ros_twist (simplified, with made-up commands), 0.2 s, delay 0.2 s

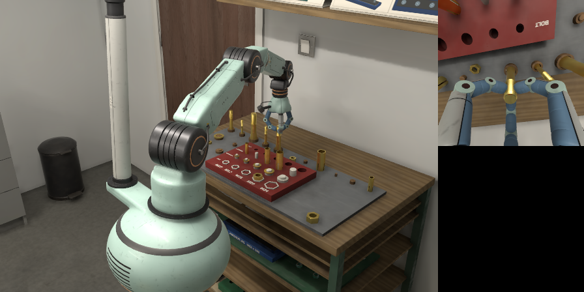R 633 238 920, 0 0 -100, 64 77 0, 14, tips 0 -16 132, 13 7 132, -13 7 132. Base. Camera -627 -891 1681, 58 69 -44, 76 -65 -3

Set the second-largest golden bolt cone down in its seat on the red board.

twist: {linear: {x: -0.011, y: -0.015, z: 0.072}, angular: {x: 0.00, y: 0.00, z: 0.00}}
gripper: {position: 0.000}
thumb: {thumb_x: 0.000, thumb_y: 0.000, thumb_z: 0.000}
index: {index_x: -0.011, index_y: -0.005, index_z: -0.005}
middle: {middle_x: 0.006, middle_y: -0.005, middle_z: -0.004}
cmd_vel: {linear: {x: 0.000, y: 0.000}, angular: {z: 0.00}}
